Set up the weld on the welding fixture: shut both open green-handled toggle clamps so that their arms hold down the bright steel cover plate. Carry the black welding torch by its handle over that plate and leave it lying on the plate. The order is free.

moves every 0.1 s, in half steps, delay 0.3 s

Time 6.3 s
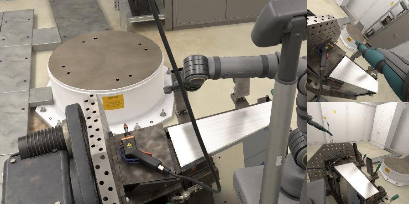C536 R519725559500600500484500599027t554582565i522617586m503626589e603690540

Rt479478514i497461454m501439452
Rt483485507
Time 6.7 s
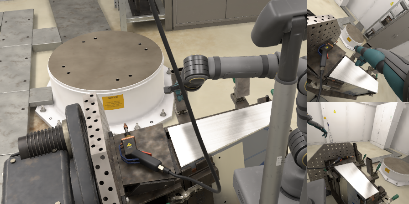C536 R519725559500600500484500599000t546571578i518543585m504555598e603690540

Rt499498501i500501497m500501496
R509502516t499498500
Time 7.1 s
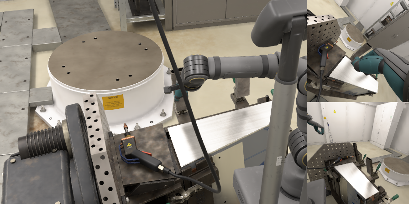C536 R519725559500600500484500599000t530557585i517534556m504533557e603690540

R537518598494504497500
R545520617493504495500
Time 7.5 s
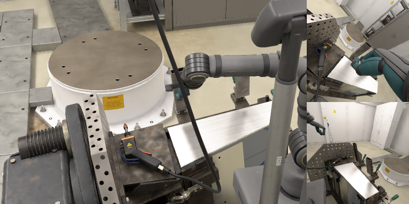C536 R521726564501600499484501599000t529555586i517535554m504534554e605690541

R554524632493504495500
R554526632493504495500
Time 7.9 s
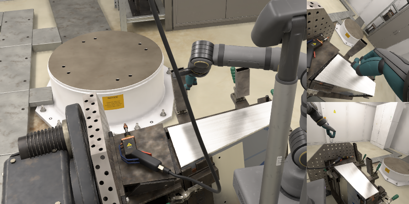C536 R528730582504600495487505599000t529554586i517535554m504534553e609690542

R558534628493506495500
R561538624491504496500
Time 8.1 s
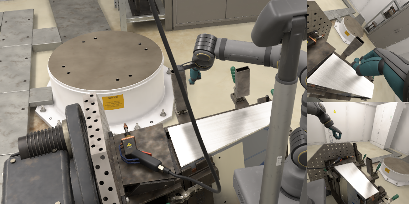C536 R532732593505600493488508599000t529554586i517535554m504534553e609690543

R562540623491504496500
R565546620491504496500
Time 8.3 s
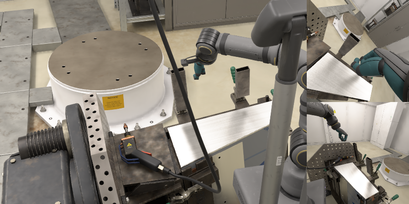C536 R537734603507599490490510599000t529554586i517535554m504534553e608690544

R566548617493506495500
R568554613493506495500
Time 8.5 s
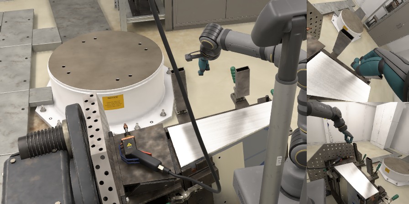C536 R542737613508599488491513599000t529554586i517535554m504534553e605690546

R570556612494504497500
R573560609494504497500
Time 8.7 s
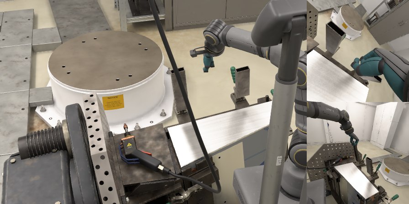C536 R547741623509598484493516598000t529554586i517535554m504534553e602691549

R573562606493504495500
R571562602491504496500e459538572
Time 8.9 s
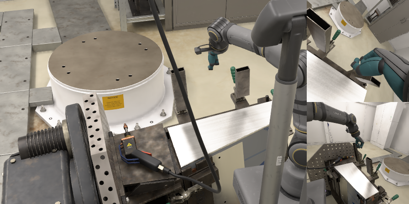C536 R552745632510598482495519598000t529554586i517535554m504534553e598692552

R571562601491504496500
R564554588494504497500
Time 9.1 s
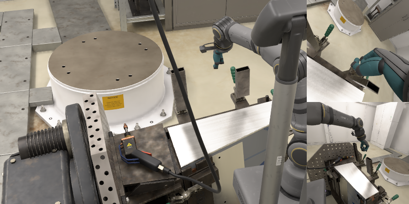C536 R558750641511597480496521598000t529554586i517535554m504534553e595694557

R552544570496504497500
R534528545497502499500
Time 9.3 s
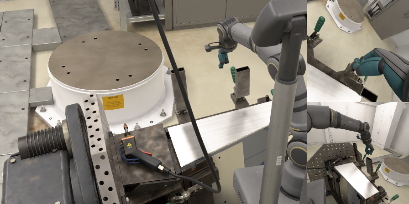C536 R564755649512596477497524597000t529554586i517535554m504534553e592697563

R518514524
hold
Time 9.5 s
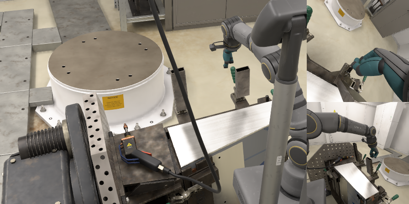C536 R569760657513596474499527596000t529554586i517535554m504534553e589701569

hold
hold
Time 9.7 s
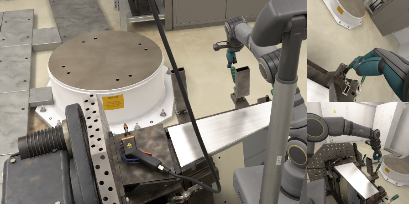C536 R573763662513595473500528596000t529554586i517535554m504534553e589703573

hold
hold
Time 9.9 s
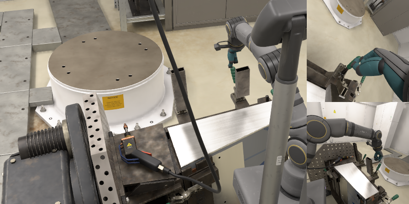C536 R574764663514595472500528596000t529554586i517535554m504534553e589704575

hold
R503498501
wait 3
R505520502
R508542507502500499500
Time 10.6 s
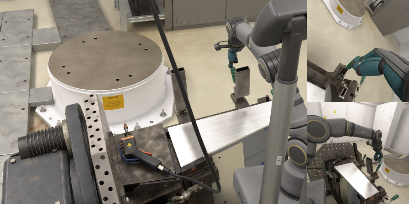C536 R574763663513595473500528596000t529554586i517535554m504534553e589704575

R510560515506498499500
R510564527512494500500
R506554540522488502500
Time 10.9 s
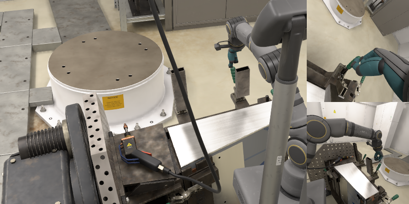C536 R574764663513595473500528596000t529554586i517535554m504534553e589704575

R503546551529484503500
R499542557536482503500
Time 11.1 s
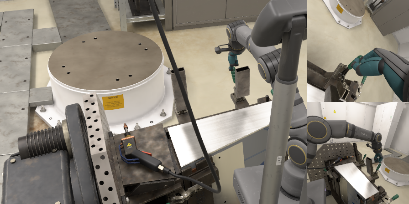C536 R575768664514595473500527596000t529554586i517535554m504534553e588705575

R499550562536480503500
R502556558534480504500
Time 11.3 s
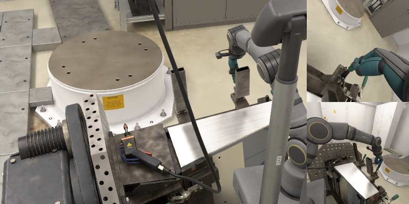C536 R575773666514597478497522597000t529554586i517535553m504534553e588706576

R503558551532482505500m500501502
R505564543525486505500
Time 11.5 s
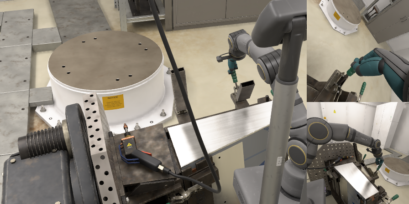C536 R575775671514598489492512599000t529554586i517535553m505533553e588706577

R507570535517492502500i501500501
R510578527507496501500t500501499
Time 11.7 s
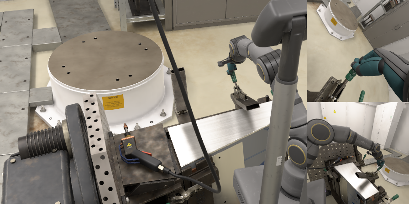C536 R575779676514599500486502599000t529554586i517535553m505533552e588707578

R511582519m500501502
R510568510
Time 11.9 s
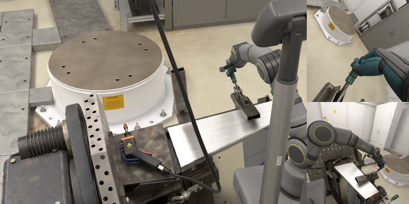C536 R575784680512599509482493598000t529554586i517535553m505533553e589708580

R500506509498500501500t498501500
R500504509497500499500i500501502
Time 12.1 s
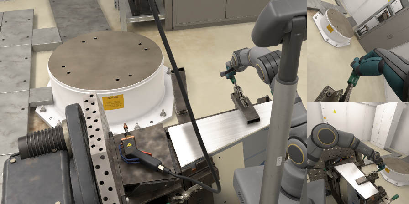C536 R575788682511598514480489597000t530554586i518535553m505533553e589710582

Rm499502503
Rt497501500
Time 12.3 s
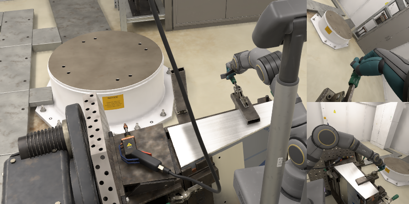C536 R575789683510598517480485597000t530555585i518535553m505533552e589711583

hold
R503502501
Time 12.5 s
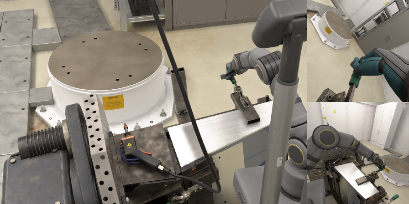C536 R575789684510598517480485597000t530555586i518535553m505534554e589711583

R502486499497500499500i500500499
R499460494495500498500t497501499m500500501
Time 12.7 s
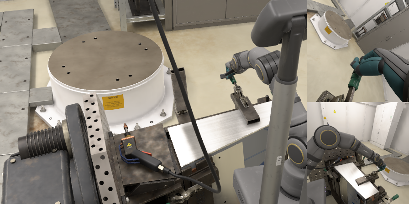C536 R575789684510598517480485597000t530555586i518536554m505535555e589711583

R482432484489500501500
R458412473481500506500m500499498
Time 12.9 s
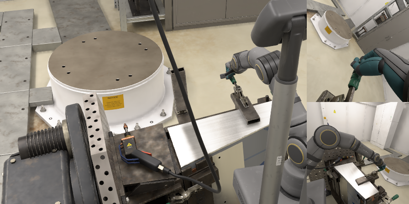C536 R574789684510598516480486597000t530555586i518536554m504535555e589711583

R424420461471502514500t501500500i500499500
R399440452463504520500m500499498
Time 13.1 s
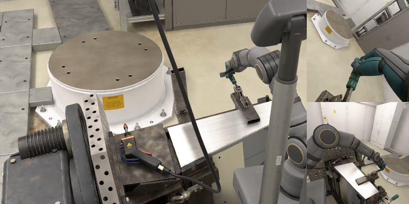C536 R574786684511598515480487597000t528555585i518536554m504535556e589710582

R383460448459506525500
R377472446458506527500
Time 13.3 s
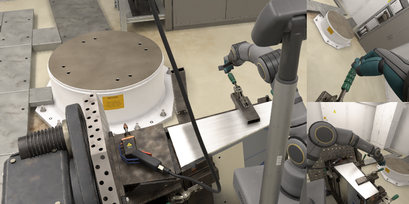C536 R571779681509599510480492598000t528555585i518536554m504535555e589708580

R373476446459508529500
R375478445459508529500
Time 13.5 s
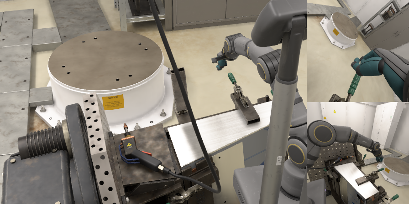C536 R562774677503600500482501598000t529555585i518535554m504534554e589707579

R374484443461510528500
R374492443463512525500
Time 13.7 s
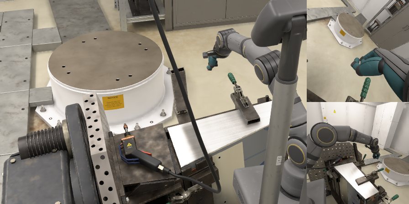C536 R551772672496599488483511598000t529555585i518535554m504534554e587709580

R376510444472510520500
R385532447482506512500
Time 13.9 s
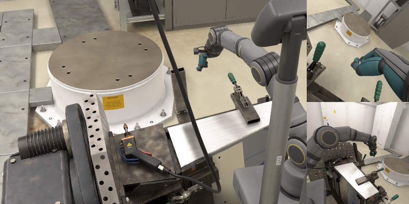C536 R541770668487597477484521597000t529555585i518535554m504534554e585711581

R412556459494502506500
R448572485504498500500
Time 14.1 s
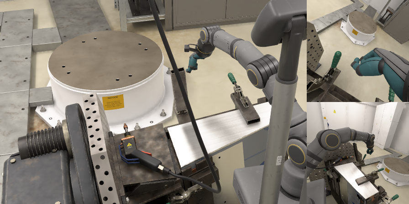C536 R530770663480593468486529595000t529555585i518535554m504534554e583714583

R479568511518494490500
R495554532528490485500
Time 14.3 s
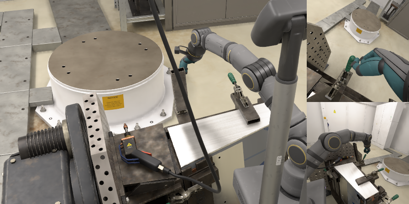C536 R520772658476590464486534593000t529555585i518535554m504534554e579718584

R500538541536488478500
R498536547541488475500
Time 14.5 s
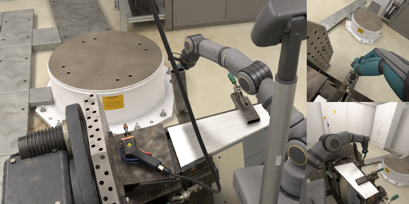C536 R516778657477591465486533593000t529555585i518535554m504534554e576720583

R499538548540490474500
R500538546543492474500
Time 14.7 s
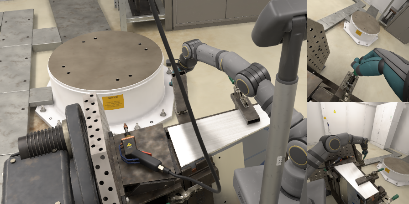C536 R516782659482594472485525596000t529555586i517535553m504533552e575722583

R501538543543494474500m500501502
R502542542543494474500m500501503
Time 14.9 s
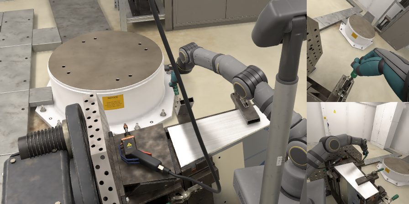C536 R516785664490598483483515597000t529555586i518535554m504533552e572724582

R502550538538496477500
R503566535527498483500
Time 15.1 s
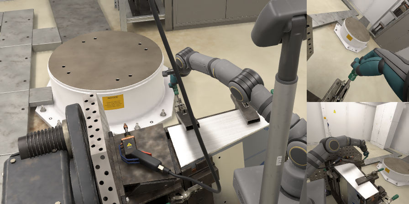C536 R516788667497600494482505598000t529555586i518535554m505533552e570726581

R506578528517498489500
R509590525
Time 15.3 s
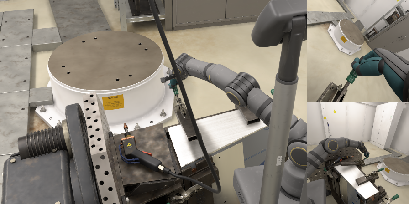C536 R517791671504600506481495598000t529555586i518535554m505533553e567729580

R509580516m500501502
R499502503497500499500
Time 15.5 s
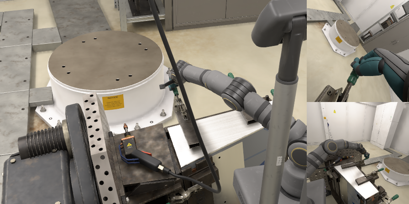C536 R517795674508599514480487597000t530555585i518535554m505534553e564732579

R496506509497500499500t498501500i500501500
Rm499502504
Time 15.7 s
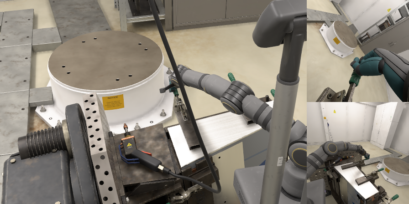C536 R517797675508598519479483596000t530555585i517535553m505533552e562735579

R497502506497500499500t497501500i500501501
hold
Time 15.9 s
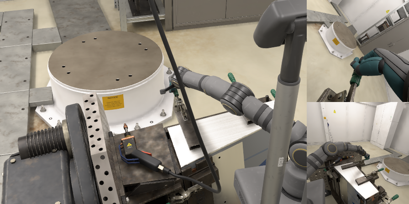C536 R517797676508598520479482596000t530555585i517535553m506533552e562736579

hold
R501502502t497501500m499502503
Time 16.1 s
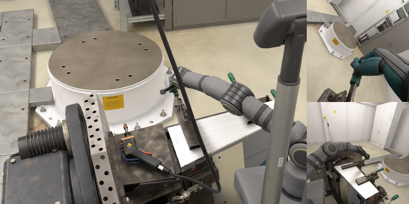C536 R517797676508598521479481596000t530555585i517535552m505533552e562736579

R504500498m499501502
R504498498m499501502
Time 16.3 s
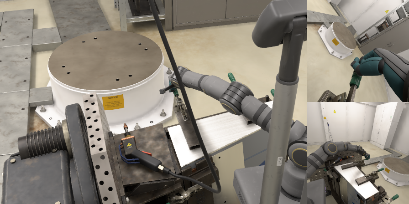C536 R516797676507598521479481596000t529555586i517536553m505534554e562736579

R501486497496496497500
R495464496495488498500t498500500
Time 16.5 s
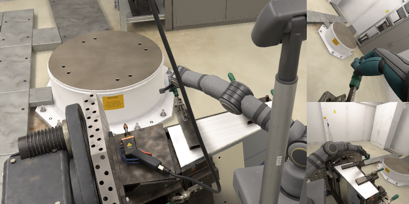C536 R516797676508598520479482596000t529555586i517536553m505535556e562736579

R488436486492476498500t499500500m500499499
R478412473490462499500t501500500m501498497
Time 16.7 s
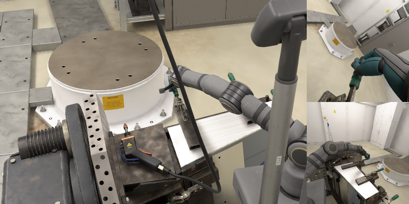C536 R516797676508598520479482596000t528555586i517536553m504536556e562735578

R472414454489448497500
R471432434487438498500
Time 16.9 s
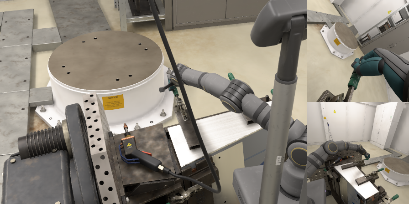C536 R516794676508598518476484596000t528555586i517536553m504536557e563734579

R474458419488432500500
R474478407488430500500
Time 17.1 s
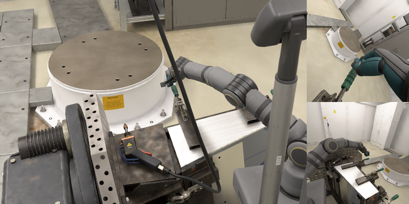C536 R514787673507598516466487593000t528555586i517536553m504534555e565729579

R474490402488428500500
R473496401488428500500
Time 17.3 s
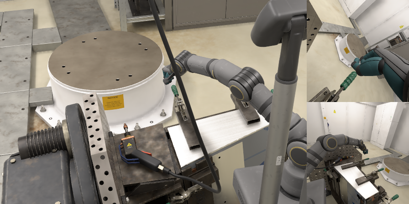C536 R511782668505599514450490586000t529555586i517536553m505534554e569723579

R473496401487428498500
R475498400487428498500
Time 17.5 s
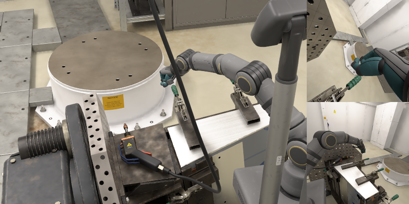C536 R509781660503599512434493575000t529555586i517536553m505534554e574717578

R475496400488428495500
R475498400488428495500
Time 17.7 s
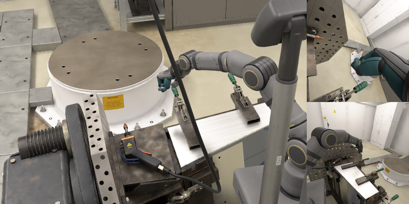C536 R506780652501600510420495560000t529555586i517536553m505534554e579713579

R473498401490428494500
R473500401490430494500
